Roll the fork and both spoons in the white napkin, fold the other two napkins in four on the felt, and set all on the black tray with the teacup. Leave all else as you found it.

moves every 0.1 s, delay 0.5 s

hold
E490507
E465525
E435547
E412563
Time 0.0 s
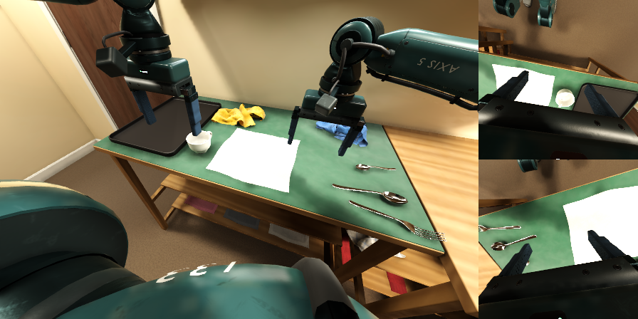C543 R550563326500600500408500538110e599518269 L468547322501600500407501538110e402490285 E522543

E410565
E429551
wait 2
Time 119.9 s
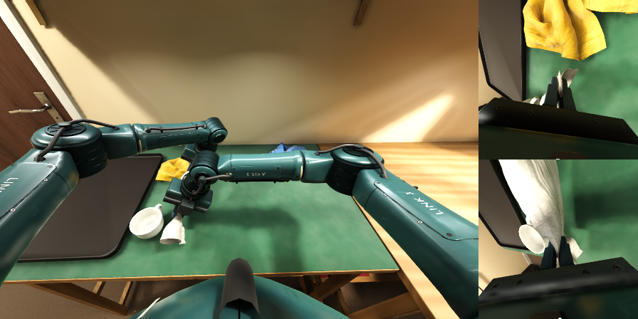C540 R457608312451587500587549500008e558556304 L458608351450587501587550499006e428543304 E500540

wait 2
R499500501500500503500 L499500500500500503500
R499501501500500506500 L499501500500500506500
R499503500500501509500 L499502499500499509500
R498503500500501512500 L498503499500499512500
R497505500500501513500 L498505500500500513500
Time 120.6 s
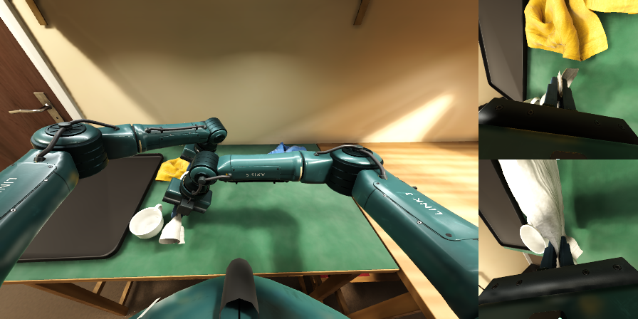C540 R456608312450587500587550500008e559556304 L457608351450587501587550499006e428544304 E500540

R498506501500501513500 L498505500500500513500
R498506500500500510500 L498505500501500510500
R499505500500500507500 L499505500501500507500
R500506500 L500506500
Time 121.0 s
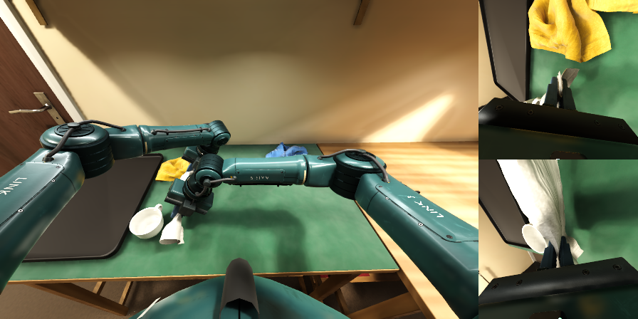C540 R456609312441581500581559500008e564561303 L457609351441581500581559499006e434545305 E500540

R503508500 L503508500
R505508500500501499500 L505509500500500499500
R507508500 L507509500500500498500
R508508500499501498500e505498500 L508508500
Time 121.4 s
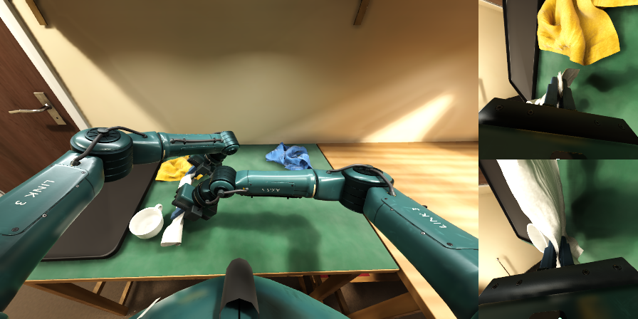C540 R455612312428570500570572500008e568568300 L456612351428570501570572499006e441548306 E500540

R509508500499500497500 L508507500500499498500
R509506500500500497500 L509505500500499497500
R510505500500501497500 L510504500500500496500
R510504500499501495500 L510504500500500496500
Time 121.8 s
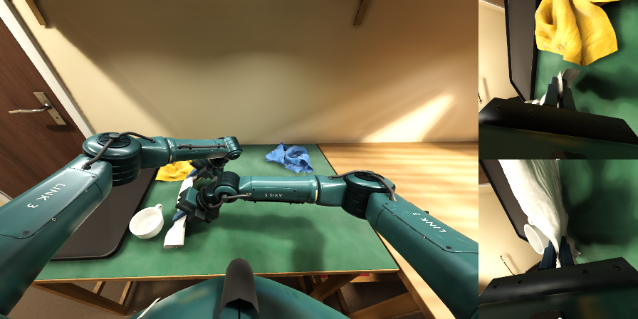C540 R457616312428569501569572500009e570570299 L458616351428569501569572499006e444550305 E500540

R510504500499500494500 L510504500500500495500
R510503500500500495500 L510503500501500495500
R510503500500501496500 L509503500501500495500
R508502500499501496500 L507502500500500496500
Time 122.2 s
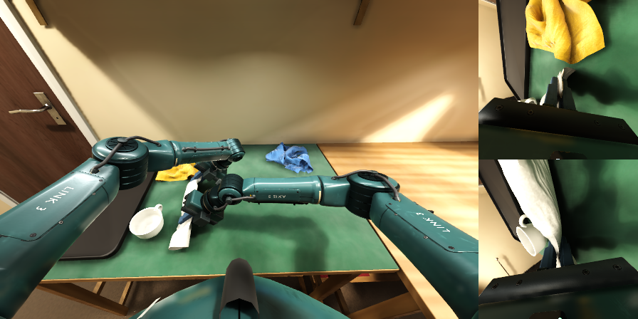C540 R460618312430572501572570500009e572569299 L461618351431572500572569499006e446552305 E500540

R505501500 L504501500
R502500500500500499500 L502501500
hold
hold
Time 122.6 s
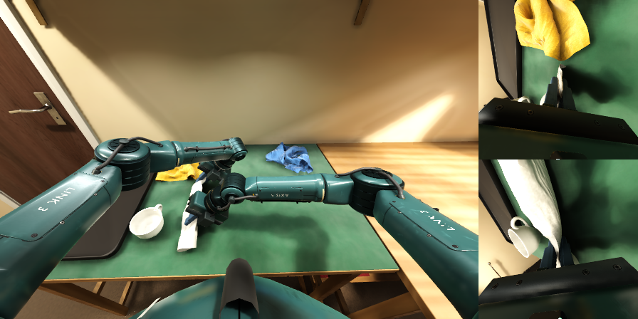C540 R465620312436577501577564500009e574567299 L466620351436577501577564500006e446553305 E500540

hold
R501501500499501499500 L501500500500499499500
R502502500500501498500 L502501500500499498500
R504503500500500496500 L504503500500500496500
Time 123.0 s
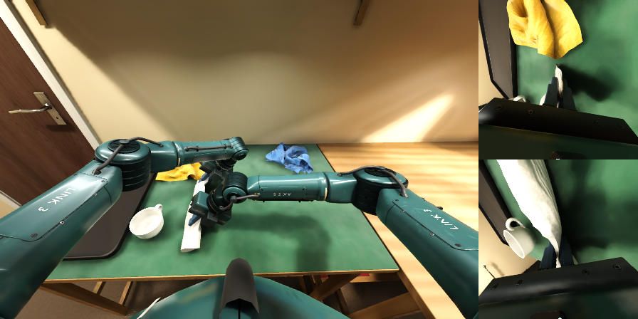C540 R466620312438579500579562500009e574566300 L468620351438579501579562499006e447553305 E500540

R506504500499500495500 L505505500500500495500
R506505500499501494500 L505505500500500494500
R506505500500501493500 L505505500500500493500
R505504500500500492500 L504504500501500492500e491497501
R503503500500500492500 L503503500500500492500
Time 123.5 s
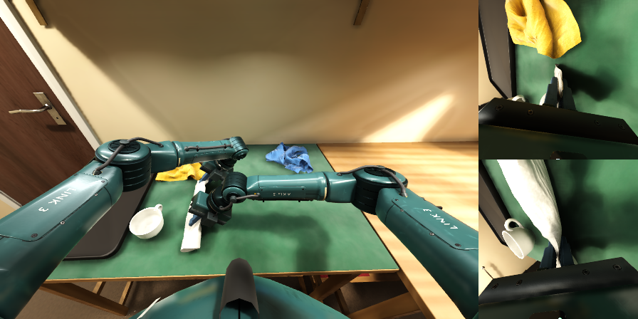C540 R467621312440580501580560500009e573566300 L468621351440580500580560500006e446553305 E500540

R501502500500500491500 L501502500500500491500
R500502500500501489500 L500502499500500490500
R499501500500501487500 L499501499500499488500
R498500500500500486500 L498501499500499486500
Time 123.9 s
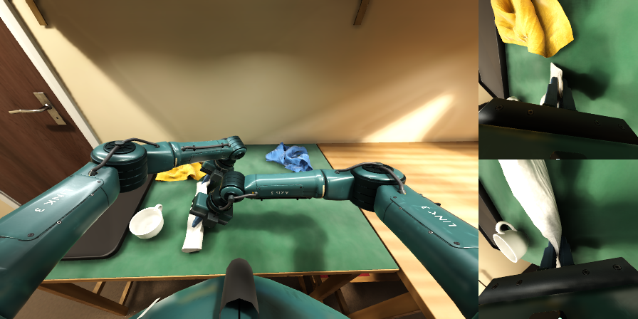C540 R470623312448585500585552499009e571563301 L471623351448586500586552499006e443553305 E500540

R498500501500500485500 L497502500500500485500
R498501501500500484500 L498502500500500485500
R498501501500500485500 L498501499500500485500
R498500500500500486500 L498501499500500485500
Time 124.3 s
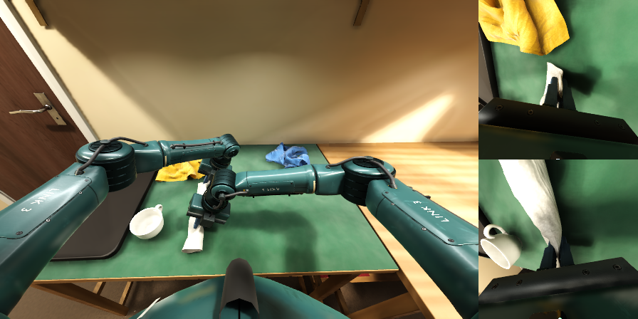C540 R470624312462592500592538499009e563560303 L471624351461592500592539499006e435553304 E500540

R498500500500500487500 L497502499500500487500
R498500501500500489500 L498502499500500489500
R499500501501500492500 L499502499500500492500
R499500501501500495500 L499501499499500495500
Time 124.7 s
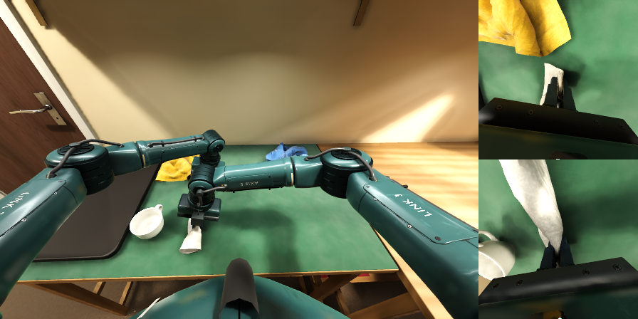C540 R469625312484599500599516499008e550556303 L470624351483599500599517500006e423554302 E500540

hold
hold
L500502500
hold
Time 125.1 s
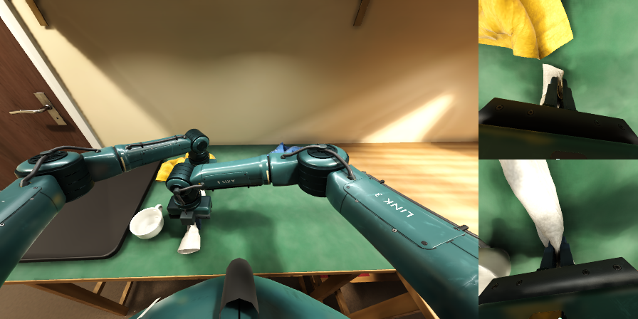C540 R468624312502600499600498499008e539553302 L469624351502600501600498499006e415556298 E500540

hold
hold
hold
hold
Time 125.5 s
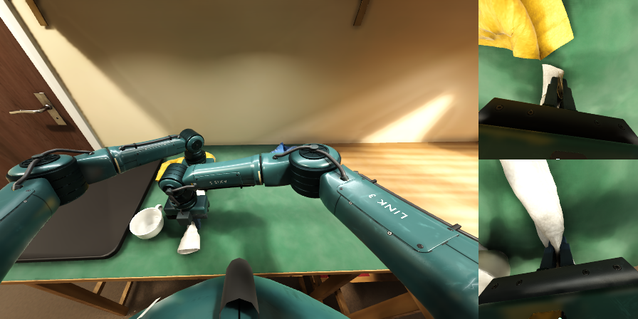C540 R468624312505600500600495499008e538553301 L469624351506600500600494499006e414556298 E500540

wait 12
R500500500500500500503 L500501499500500500510
L500501499500500500504
R499500500500500500497
hold
R500500500500500500512 L500500501500499500510
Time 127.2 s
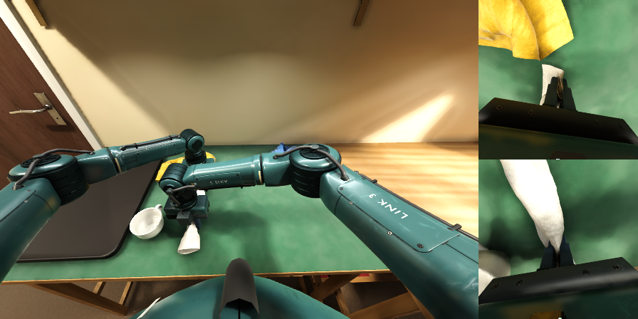C540 R468624312505600500600495499008e538553301 L469624351505600500600495499006e415556298 E500540

hold
L500500500500500500500
hold
hold
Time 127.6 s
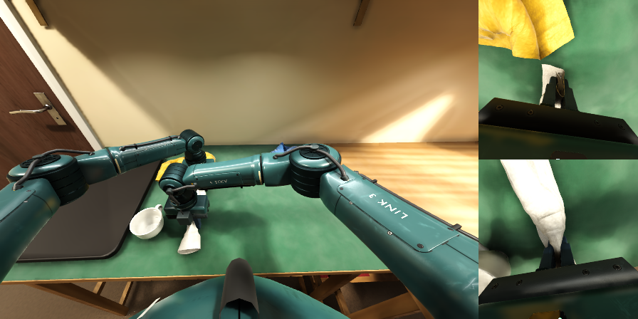C540 R468624312505600500600495499009e538553301 L469624351505600500600495499010e414557298 E500540

hold
hold
hold
hold
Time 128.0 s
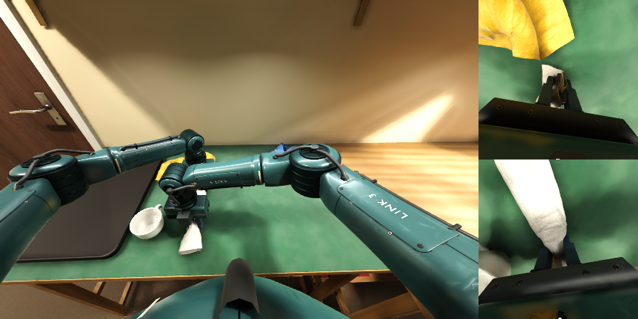C540 R468624312505600500600495499022e538553301 L469625351505600500600495499020e415557298 E500540

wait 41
R500500500500500500511 L500500500500500500510
hold
hold
hold
R500500500500500500511 L500500500500500500510
hold
R500500500500500500513 L500500500500500500511
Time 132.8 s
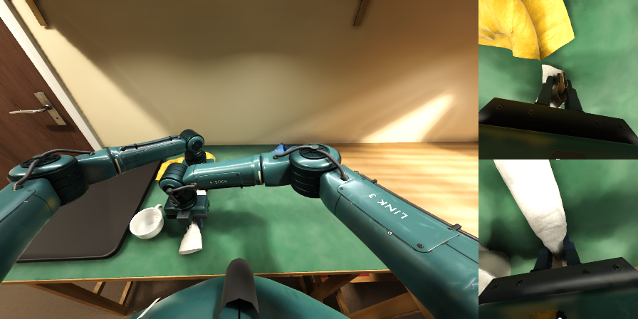C540 R468624312505600500600495499032e538553301 L469624351505600500600495499030e415557298 E500540

hold
R500500500500500500513 L500500500500500500511
hold
hold
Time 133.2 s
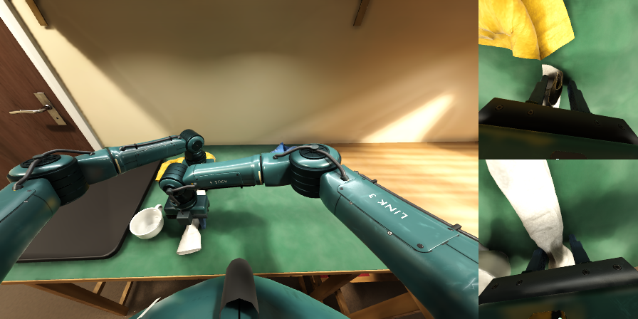C540 R468624312505600500600495499044e538553301 L469624351505600500600495499040e415557298 E500540

R500498500 L500498500
R500494500 L500494500500500501500
R501488500500500501500 L501488500
R501483500 L501483500500500501500
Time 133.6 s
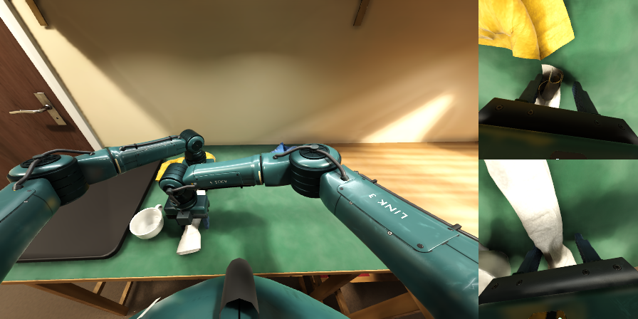C540 R468624312505600500600495499066e538553301 L469624351505600500600495499060e415557298 E500540

R501480500500500501500 L500479500500500502500e500486503
R501478500500500502500 L501477500500500502500
R501478500500500502500 L501478500500500502500
R501479500500500502500 L501479500500500502500
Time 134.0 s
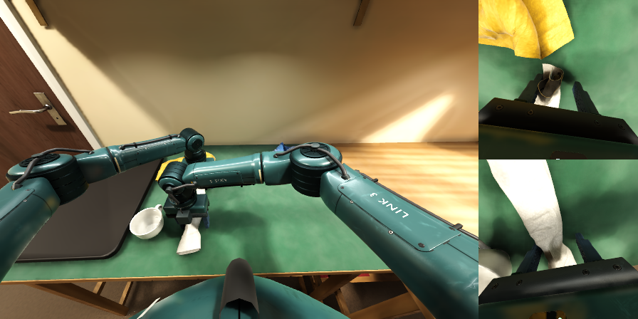C540 R468622312504600500600496499066e539552302 L469622351505600500600495500060e415555298 E500540

R500484501 L500484500
R500489500500500501500 L501489500500500501500
R500494500 L500494500
R500498500
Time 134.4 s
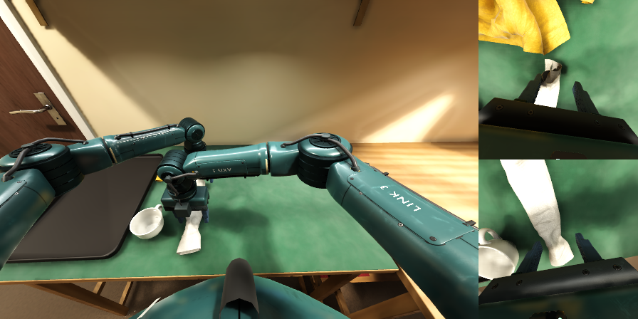C540 R469612312502600500600498500066e541547303 L470612351502600500600498500060e414550299 E500540

hold
hold
R502500500500499500500 L500500501
R504500500501498500500
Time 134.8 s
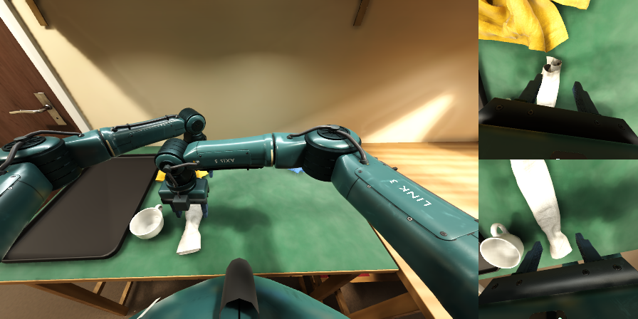C540 R469607312500600500600500499066e543544304 L470607351500600500600500499060e415547300 E500540

R506499500501497500500 L500500501
R509499500502495500500 L500500502500500500496
R513498501503494500500 L500500503
R516497501503492500497 L500500504
R518497500503491501500 L499501504
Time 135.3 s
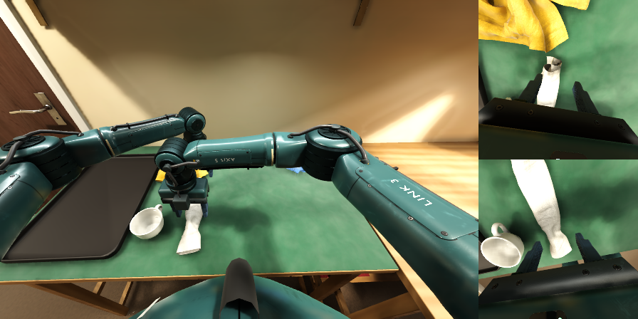C540 R469607312500600500600500500066e544544304 L470607351500600500600500499060e415547300 E500540

R520497500504490501500 L499501505
R523497501504489501500 L500501505
R525496501504488501500 L500500505500500500496
R526496501505487501500 L499501506
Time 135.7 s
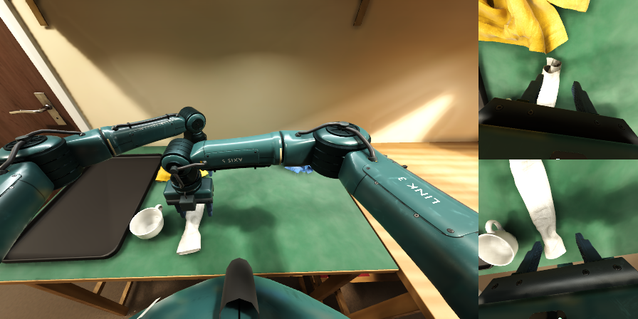C540 R474606312500600504600500508066e550543305 L470607352500600500600500499056e416547300 E500540

R527496500505486501500 L499501506
R529496500505485502500 L499501507
R530495500505484503496 L499501507
R532495501506484503500e541492490 L499501507
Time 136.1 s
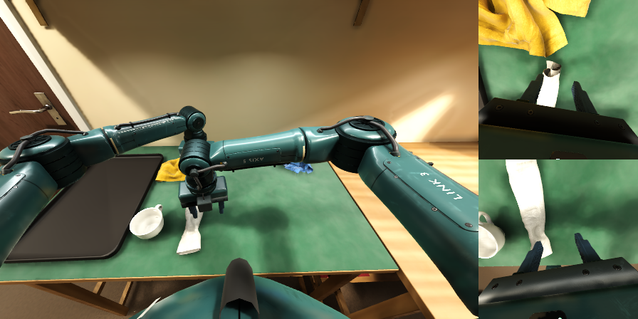C540 R483605312497600509597501525063e561541306 L469607354500600500600500500056e417548301 E500540

R532495501506484503500 L500500507500500500496
R533495501505484504500 L499501507
R533496500504484504500 L499501507
R533495501504483504500 L499501508
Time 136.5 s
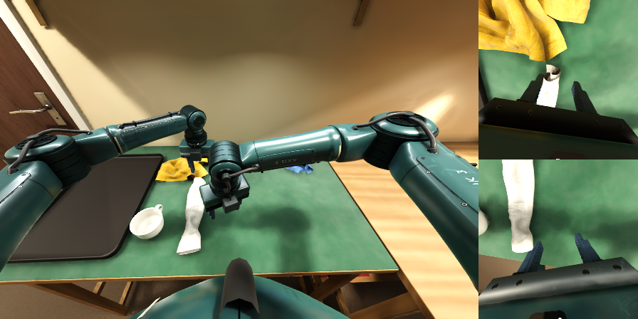C540 R496603312491598516589500546063e577538304 L469608357500600500600500500055e419548301 E500540

R533495501504483505500 L499500508
R533495501504483505500 L499501508
R532495500504483505497 L500501507500500500496
R531495500503484505500 L499501507
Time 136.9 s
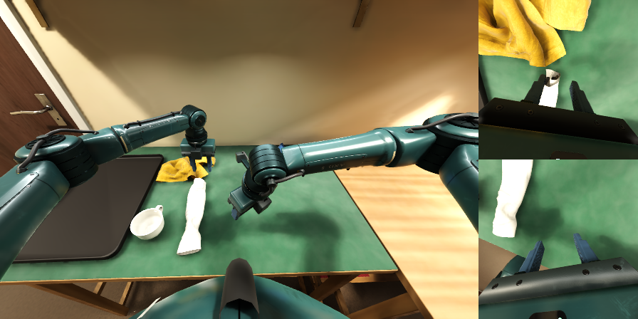C540 R510601313481596521575500566059e597538296 L469609360500600500600500500048e422548302 E500540

R530495501503485505500 L499500507
R529496501502485506500 L500500507
R529496501502485505500 L499501506
R527496501502486505500 L499501506
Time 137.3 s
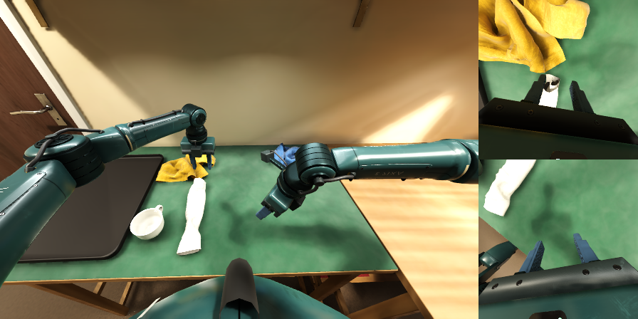C540 R525599313469593521555500583059e616538281 L468609364500600500600500500048e425549303 E500540

R525496501501487505500 L499501506501500499496
R523497501501487504500 L500500506
R521497500501488504500 L499500505500500500500
R519497500501490504500 L500500504
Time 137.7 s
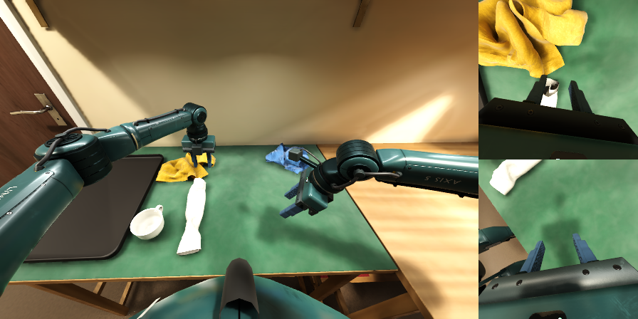C540 R538597313457589516535501594056e628540265 L468610367500600500600500500044e428549304 E500540

R517498501501492503500 L499500504
R514499501500493502500 L500500503
R510499500500494502494 L500500502500500500496
R507499500500496501500 L499501502
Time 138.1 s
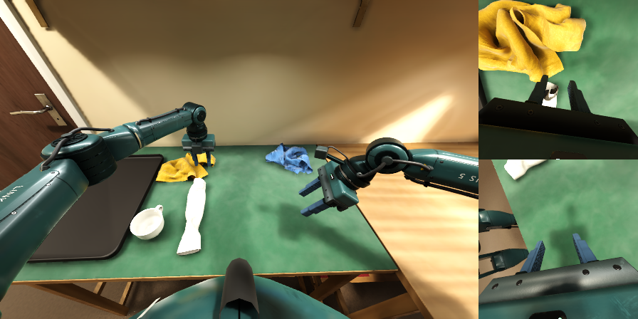C540 R549595313448585508516500599056e632541256 L468610369501600500600499500040e430549304 E500540

R505499500500498500500
hold
hold
hold
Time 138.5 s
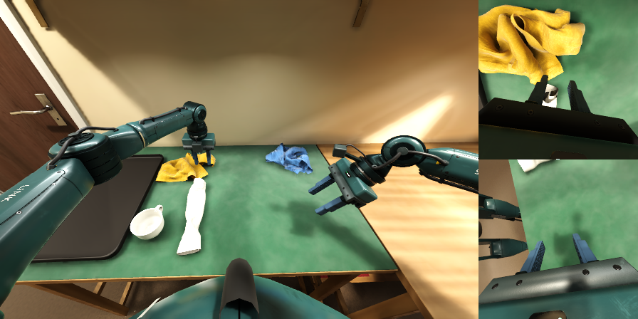C540 R556594313443582502504500600056e633541253 L468610371501600500600499499040e432549305 E500540

hold
hold
L500502500
L500505500
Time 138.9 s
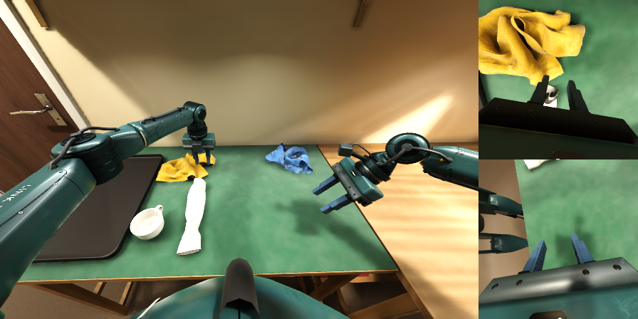C540 R558594313443582501501500600050e633541252 L468610371501600500600499499036e433549305 E500540

L501510500
L501514500500500501500
L501517500
L501518500
L500517500
L500517500
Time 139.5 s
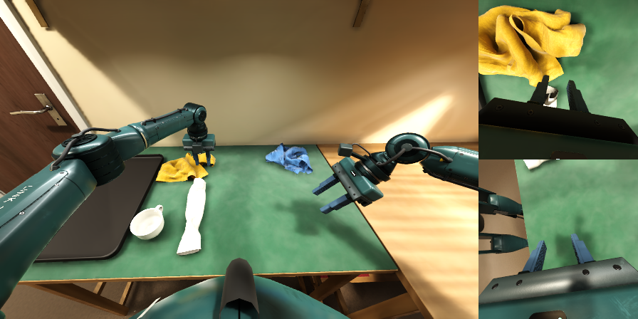C540 R558594313443582501501500600050e633541253 L468613371501600500600499500036e433550305 E500540

L501515500500500501500
L500512500
L500509500
L500506500
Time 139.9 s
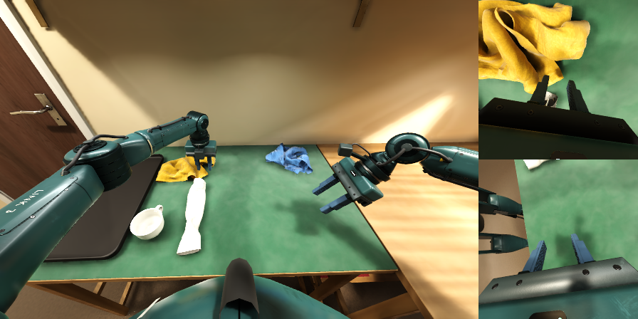C540 R558594313443582501501500600050e633541253 L468620371500600500600500500036e435554304 E500540

L501504500
L500503500
hold
hold
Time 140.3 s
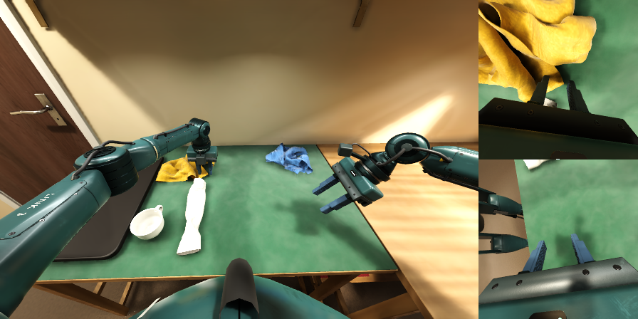C540 R558594313443582501501500600050e633541253 L468626371499600500600501500036e438557304 E500540

L500500500
hold
hold
L500501499
